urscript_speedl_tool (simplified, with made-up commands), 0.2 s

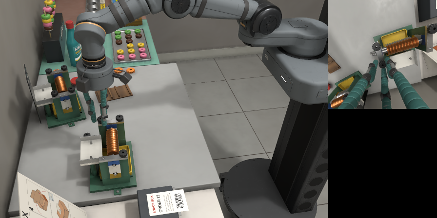R -198 678 776, -3 100 -2, 57 1 -82, 28. Base. Camera 821, 0 64 77, 100 0 0

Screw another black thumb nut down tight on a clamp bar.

speedl(in_tool([0.001, -0.003, -0.001, 0.01, 0.00, -2.24]), a=5)
rq_move(200)
set_base([0.000, 0.000, 0.00])
